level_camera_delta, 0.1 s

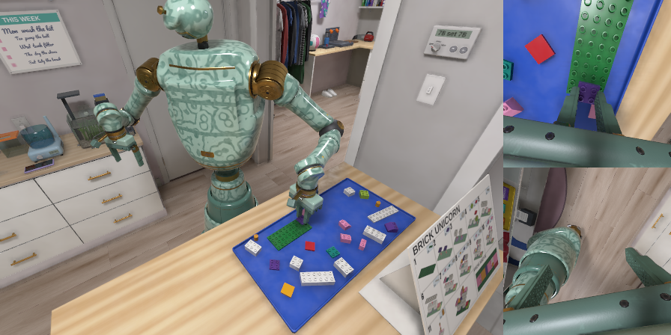R -538 538 796, 1 100 3, -95 0 32, 110. L 163 636 552, 1 100 0, -57 1 82, 24. Base. Camera 686, -2 60 80, 100 3 0

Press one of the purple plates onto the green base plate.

R500500500 L493506492499499500476 B500500500
